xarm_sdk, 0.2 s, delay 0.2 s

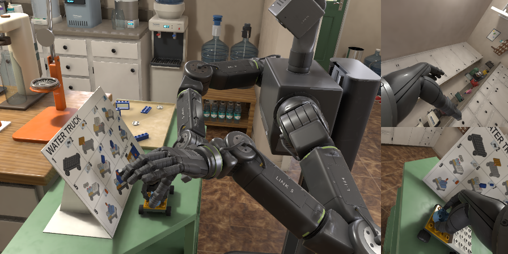R 444 217 61, 1 -1 -100, 100 1 1, 17, tips 13 19 104, 13 60 105, 6 36 60, -9 34 54, -18 33 48. L 420 519 337, 66 56 -50, -38 -32 -87, 81, tips 13 10 103, 18 -89 104, 3 -90 105, -11 -90 102, -24 -88 86. Base. Camera 328 950 690, 3 -88 -47, -100 -6 4
right.set_servo_cartesian([443.9, 216.8, 60.6, 179.6, 0.8, 90.5])
right.set_gripper_position(179)
right.move_thumb(13.1, 18.7, 104.5)
right.move_index(12.7, 60.3, 105.5)
right.move_middle(5.6, 36.2, 60.3)
right.move_ring(-8.5, 34.1, 53.6)
right.move_little(-18.3, 33.0, 48.2)
left.set_servo_cartesian([419.9, 518.7, 337.3, -120.0, -0.2, -49.8])
left.set_gripper_position(850)
left.move_thumb(12.7, 10.3, 103.3)
left.move_index(17.7, -89.0, 104.3)
left.move_middle(3.3, -89.5, 105.2)
left.move_ring(-10.5, -90.1, 102.1)
left.move_little(-23.7, -87.9, 85.7)
base.move(0.0, 0.0, 0.0)

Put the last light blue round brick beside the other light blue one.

right.set_servo_cartesian([443.6, 216.8, 60.1, 179.6, 0.8, 90.5])
right.set_gripper_position(13)
right.move_thumb(14.1, 26.9, 102.5)
right.move_index(13.7, 51.4, 103.5)
right.move_ring(-8.7, 34.3, 54.4)
right.move_little(-18.1, 33.0, 48.1)
left.set_servo_cartesian([420.0, 518.8, 337.3, -120.0, -0.1, -49.8])
left.move_thumb(12.6, 10.3, 103.3)
left.move_index(17.8, -89.0, 104.3)
left.move_middle(3.3, -89.5, 105.3)
left.move_ring(-10.6, -90.1, 102.1)
base.move(0.1, 0.2, 0.0)
